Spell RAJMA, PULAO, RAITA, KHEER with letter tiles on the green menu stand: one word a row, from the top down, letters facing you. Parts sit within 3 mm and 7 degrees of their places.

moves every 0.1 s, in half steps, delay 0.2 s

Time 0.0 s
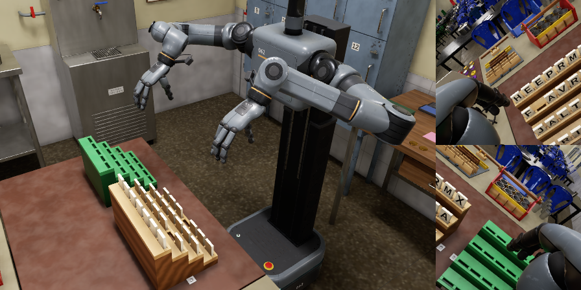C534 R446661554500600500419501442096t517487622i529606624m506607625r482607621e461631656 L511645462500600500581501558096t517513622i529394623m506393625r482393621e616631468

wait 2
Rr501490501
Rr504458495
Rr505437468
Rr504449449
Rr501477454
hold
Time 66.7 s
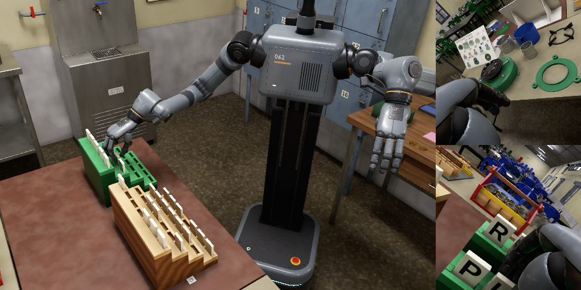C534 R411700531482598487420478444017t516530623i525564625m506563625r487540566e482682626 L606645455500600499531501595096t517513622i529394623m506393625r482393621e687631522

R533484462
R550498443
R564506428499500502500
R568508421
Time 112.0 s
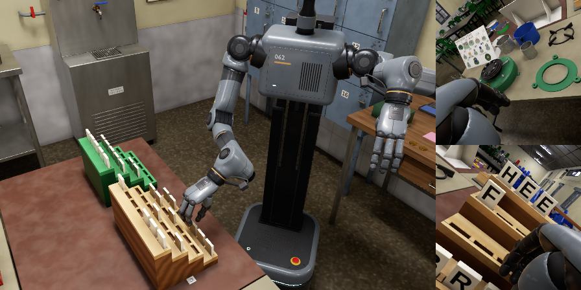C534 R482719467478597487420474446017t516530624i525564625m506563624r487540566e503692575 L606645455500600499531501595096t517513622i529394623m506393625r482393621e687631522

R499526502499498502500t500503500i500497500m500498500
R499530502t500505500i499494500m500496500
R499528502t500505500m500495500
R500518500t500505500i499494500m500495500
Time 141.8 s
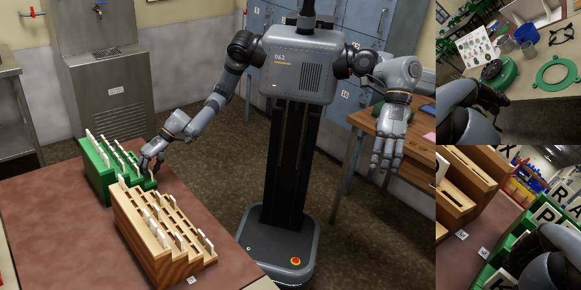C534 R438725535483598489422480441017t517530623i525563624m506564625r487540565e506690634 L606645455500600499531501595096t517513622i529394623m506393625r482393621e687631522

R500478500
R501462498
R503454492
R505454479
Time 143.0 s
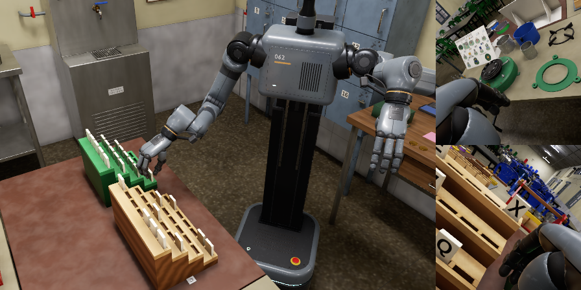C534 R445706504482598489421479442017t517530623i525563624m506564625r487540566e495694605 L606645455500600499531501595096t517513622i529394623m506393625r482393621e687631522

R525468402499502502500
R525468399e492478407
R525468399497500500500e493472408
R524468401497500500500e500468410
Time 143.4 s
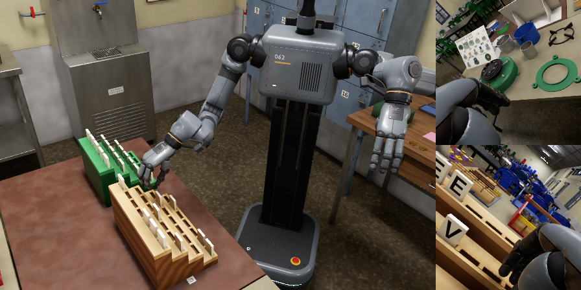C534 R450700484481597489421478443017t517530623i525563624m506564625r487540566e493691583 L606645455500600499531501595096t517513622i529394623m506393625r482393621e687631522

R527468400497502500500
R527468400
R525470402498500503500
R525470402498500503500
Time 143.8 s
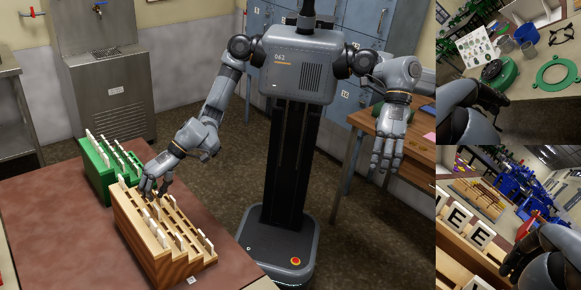C534 R456692459480597488420477445017t517530623i525563624m506564625r487540566e494682562 L606645455500600499531501595096t517513622i529394623m506393625r482393621e687631522

R524468401497502500500
R523470405497502500500
R522478417
R518486431497500500500
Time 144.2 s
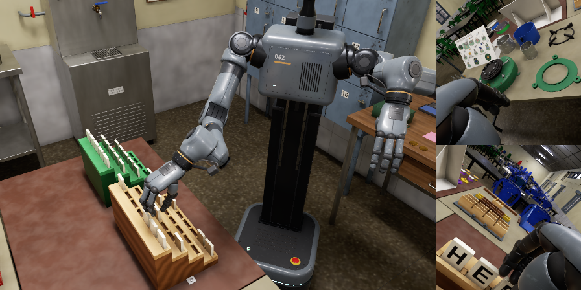C534 R460686440479597488420476446017t517530623i525563624m506564625r487540566e499668544 L606645455500600499531501595096t517513622i529394623m506393625r482393621e687631522

R511502458
R504518481
R502522494
R498514499
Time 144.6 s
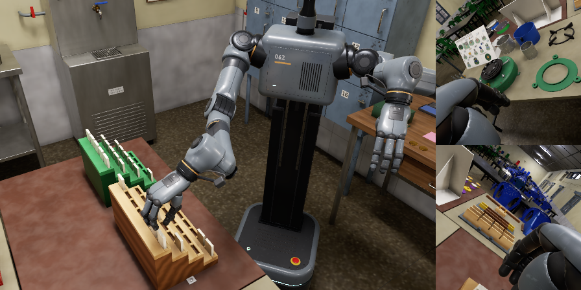C534 R463685427478597487420475446017t517530623i525563624m506564625r487540566e503658536 L606645455500600499531501595096t517513622i529394623m506393625r482393621e687631522

R499508502
hold
hold
hold
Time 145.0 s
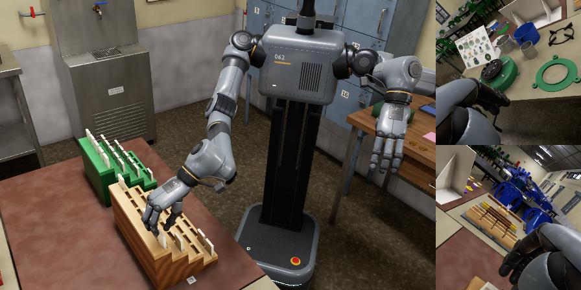C534 R463687427478597487420474446017t517530623i525563624m506564625r487540566e503659536 L606645455500600499531501595096t517513622i529394623m506393625r482393621e687631522

R498514499
R497526498t500502500i500498500m500496499
R500530497t500505500i500496500m500494499
R500526500i500496500
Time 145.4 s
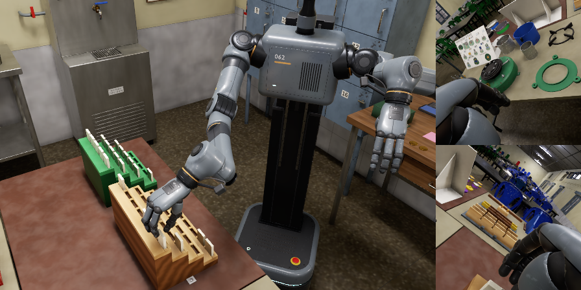C534 R463690427478597487420474446016t517530623i525563624m506563625r487540566e504659536 L606645455500600499531501595096t517513622i529394623m506393625r482393621e687631522

R500516500t500504500i500496500m500495500
R500506500t500504500i500496500m500496500
Rt500499500i500495500m500501500
R500500500i500497500m500501500
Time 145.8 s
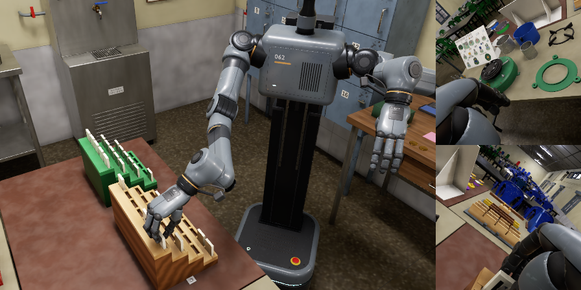C534 R463694427478597486420474446006t517535624i524558625m506557625r487540566e504659536 L606645455500600499531501595096t517513622i529394623m506393625r482393621e687631522

R500492500t502515495i500494498m500493497r500500499
R500482500t504529488i499489495m500486494r500500497
R499460502t506538481i499483492m500482491
R500440503t505536481i499483491r500500497
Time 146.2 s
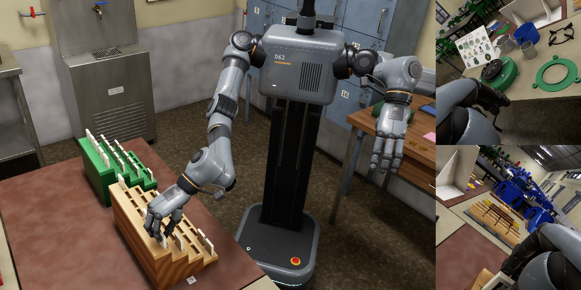C534 R463691427478597487420475446003t517537623i524556624m506556624r487540565e504659536 L606645455500600499531501595096t517513622i529394623m506393625r482393621e687631522

R497434510i499482491m500483490r500500497
R493442522r500500497
R485466546t505534482r500500497
R480496570e467558551
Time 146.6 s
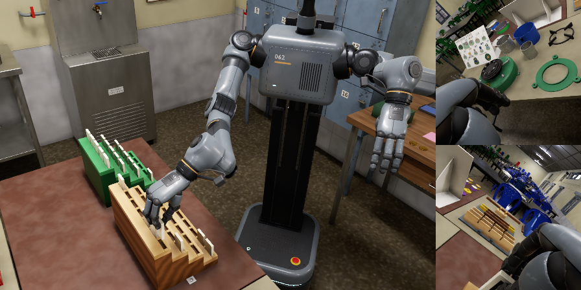C534 R463679429478597486420474446002t517538623i524556624m506555624r487540561e502659536 L606645455500600499531501595096t517513622i529394623m506393625r482393621e687631522

R474516585r500501497
R471524596501498498500
R471530600
R472530601r500501499
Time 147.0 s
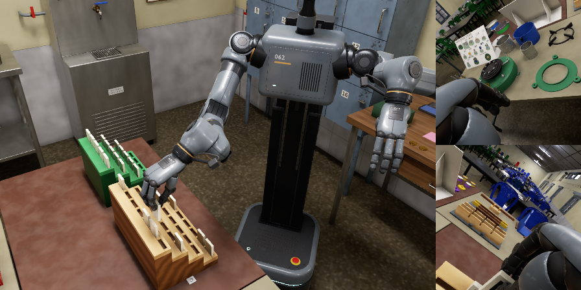C534 R458680447479597486420475446002t517538623i524556624m506555624r487541558e495673550 L606645455500600499531501595096t517513622i529394623m506393625r482393621e687631522

R473530600
R472532601501500498500
R471532600
R471530600e492534591
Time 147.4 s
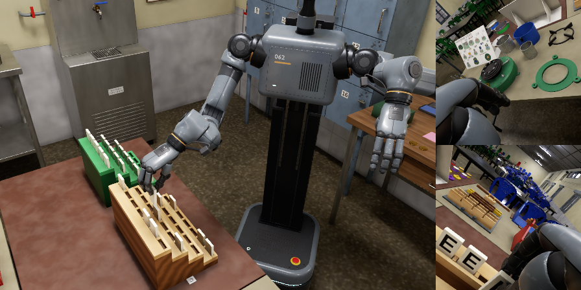C534 R451688472480597486420475445002t517538623i524556624m506555624r487542557e493686569 L606645455500600499531501595096t517513622i529394623m506393625r482393621e687631522

R472530601e493528594
R473530600501498498500
R472530599
R472530601
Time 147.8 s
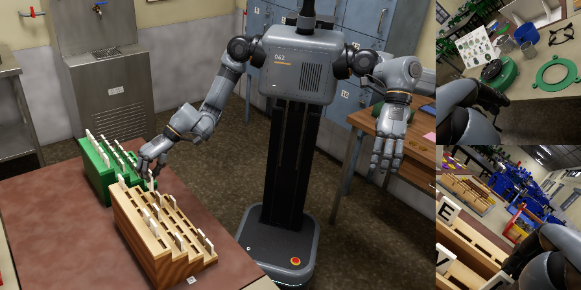C534 R446694494480597485421476444002t517538623i524556624m506555624r487542557e492692590 L606645455500600499531501595096t517513622i529394623m506393625r482393621e687631522

R473530600501500498500
R473530597
R472530599
R472528599501500498500
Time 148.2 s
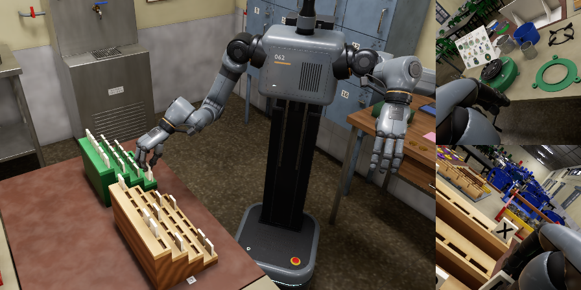C534 R441699513481597486421476444002t517538623i524556624m506555624r487542557e497694611 L606645455500600499531501595096t517513622i529394623m506393625r482393621e687631522

R473528600
R473530597501500498500e528478586
R476532582
R480538567
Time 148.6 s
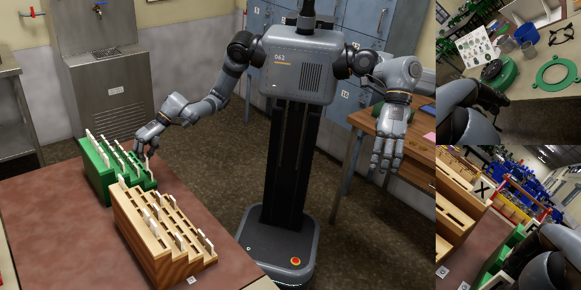C534 R435706534482597486421477444002t517538623i524556624m506555624r487542557e503691630 L606645455500600499531501595096t517513622i529394623m506393625r482393621e687631522

R489546542
R495550521503500500500
R498544506
R499534502500500500500
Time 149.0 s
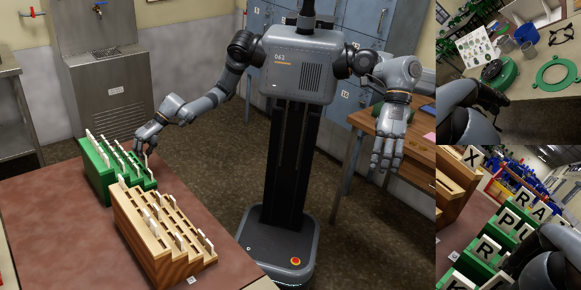C534 R432715545483598487421478443002t517538623i524556624m506555624r487542557e509689638 L606645455500600499531501595096t517513622i529394623m506393625r482393621e687631522

R500518500
R502506501
hold
R500500500
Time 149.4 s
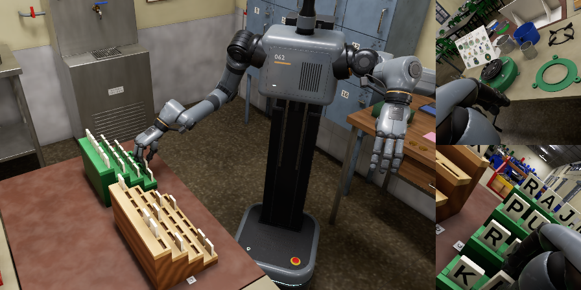C534 R432720545483598487421478443002t517538623i524556624m506555624r487542557e511689638 L606645455500600499531501595096t517513622i529394623m506393625r482393621e687631522

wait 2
R500502497504500501500
R500502497508498503500
R500504497
R498506499502500501500
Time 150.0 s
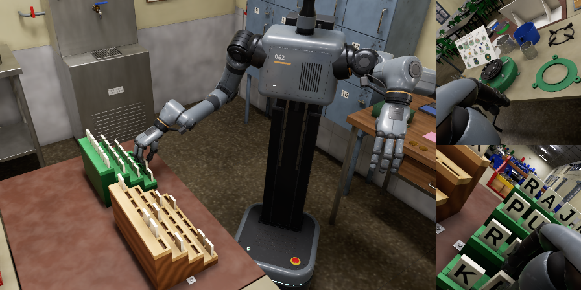C534 R432720545482598489421479443002t517538623i524556624m506555624r487542557e510689637 L606645455500600499531501595096t517513622i529394623m506393625r482393621e687631522

R500508500
R500512500
R500518500
R500518500t504527488i499486494m500487493
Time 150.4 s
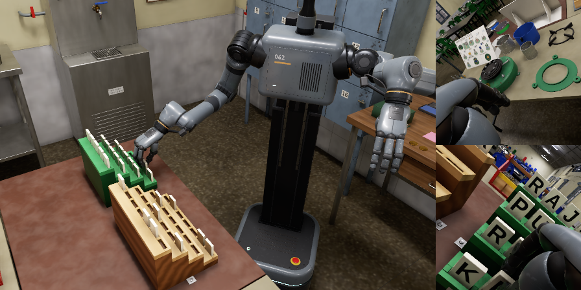C534 R432722545481598490421479442002t517538623i524556624m506555624r487542557e510690637 L606645455500600499531501595096t517513622i529394623m506393625r482393621e687631522

R500512500t501509497i500495498m500495498
R500506500t500499500i500501500m500501500
Rt500499500i500501500m500501500
Rt500499500i500502500m500502500
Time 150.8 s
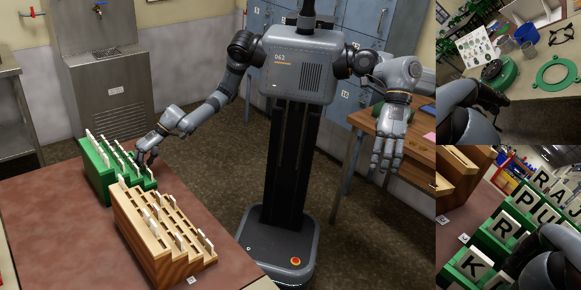C534 R432725545481598490421479442003t517537623i524557624m506556624r487542557e511690636 L606645455500600499531501595096t517513622i529394623m506393625r482393621e687631522

Rt500498500i500502500m500502500
Rt500495500i500505500m500505500r500499501
Rt500495500i500505500m500505500r500499505
Rt500497500i500503500r500499505
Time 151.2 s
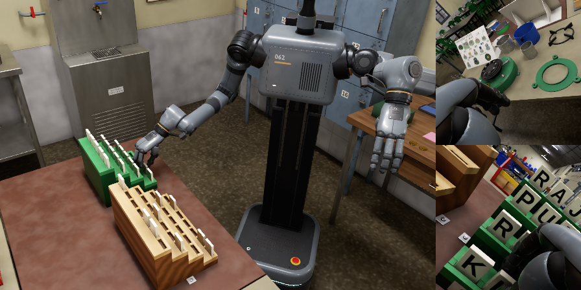C534 R432725545481598490421479442010t517533623i525560624m506559624r487542557e511690636 L606645455500600499531501595096t517513622i529394623m506393625r482393621e687631522

Rr500499506
Rr500499505
R500498500
R500494500r500500502
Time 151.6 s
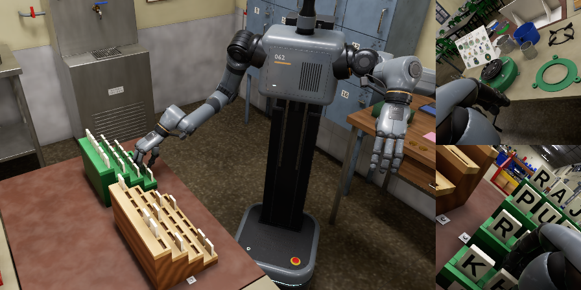C534 R432725545481598490421479442016t517530623i525563624m506563624r487540564e511690636 L606645455500600499531501595096t517513622i529394623m506393625r482393621e687631522

R500478500
R500460500r500500501
R502444491
R504436478
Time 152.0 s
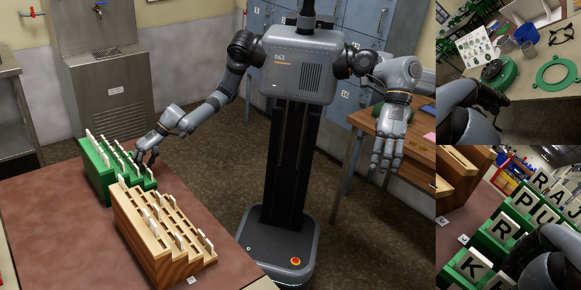C534 R432720545481598490421479442017t516530623i525563624m506563624r487540566e510690637 L606645455500600499531501595096t517513622i529394623m506393625r482393621e687631522

R509442454
R515452429e460512446
R518464411499502502500e461516429
R518472401
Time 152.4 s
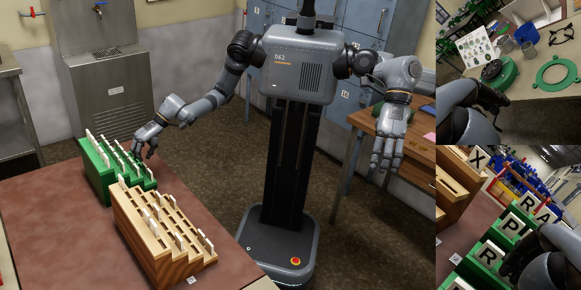C534 R433709537481598490421479442017t516530623i525563624m506563624r487540567e503691629 L606645455500600499531501595096t517513622i529394623m506393625r482393621e687631522

R521474398
R522474399497500500500
R522474399
R522474399497502500500
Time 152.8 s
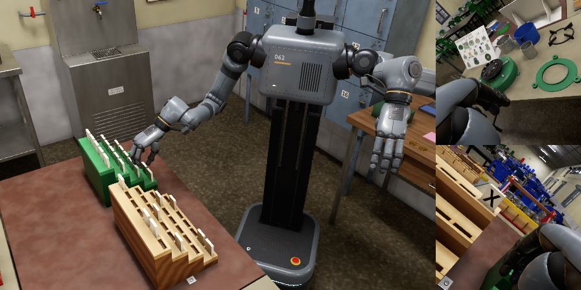C534 R438702513480597489421478443017t516530623i525563624m506563624r487540567e496694610 L606645455500600499531501595096t517513622i529394623m506393625r482393621e687631522

R521474398
R521474398
R522474399499500502500
R521474401e492472414
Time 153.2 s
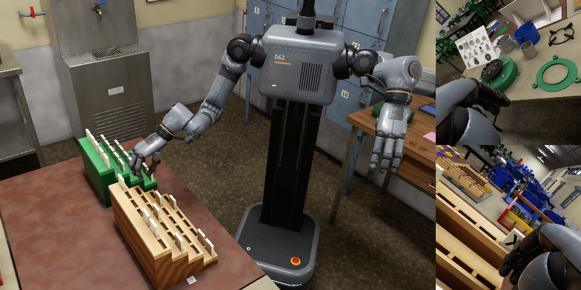C534 R441697493480597489420477444017t516530623i525563624m506563624r487540567e493692588 L606645455500600499531501595096t517513622i529394623m506393625r482393621e687631522

R522474399497500500500e493466415
R521474401496502502500
R521474401
R521476401497500500500
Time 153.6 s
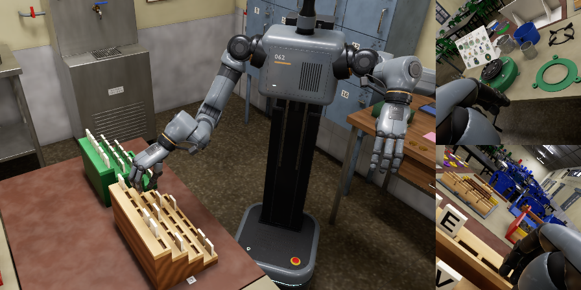C534 R446692471479597488420476445017t516530623i525563624m506563624r487540567e492685569 L606645455500600499531501595096t517513622i529394623m506393625r482393621e687631522

R518480416
R514484434497500500500
R508492459
R504500481
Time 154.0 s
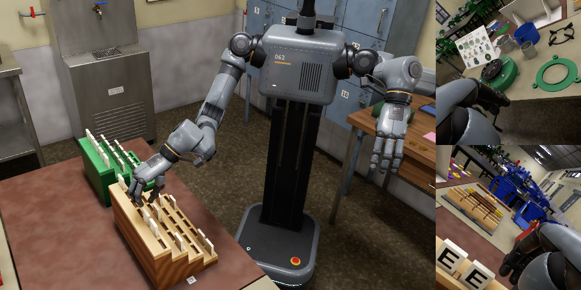C534 R450687451478597488420475446017t516530623i525563624m506563624r487540567e494675553 L606645454500600499531501595096t517513622i529394623m506393625r482393621e687631522

R500504493
hold
R500502500
hold
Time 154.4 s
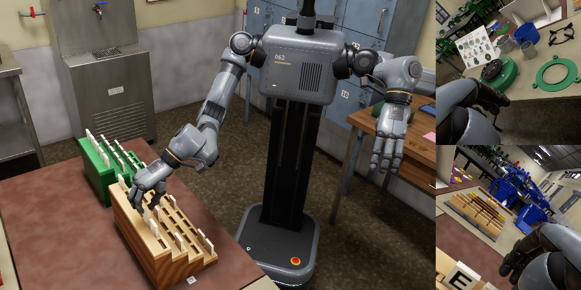C534 R451687446478597487420474446017t516530623i525563624m506563624r487540567e494673551 L606645455500600499531501595096t517513622i529394623m506393625r482393621e687631522

hold
hold
R499514502
R499526502t500502500i500498500m500498500
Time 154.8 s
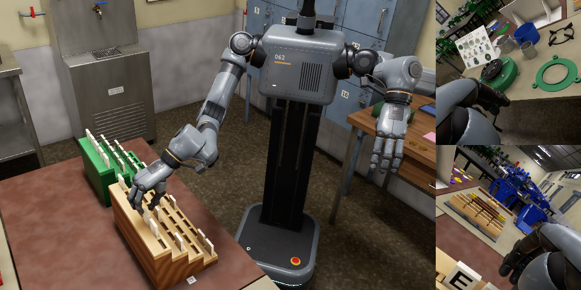C534 R451687446478597486420474446017t516530623i525563624m506563624r487540567e494674551 L606645455500600499531501595096t517513622i529394623m506393625r482393621e687631522

R499532502t500504500i500496500m500495500
R500528500
R500516500t500504500i500496500m500495500
R500504500t500503500i500496500m500495500
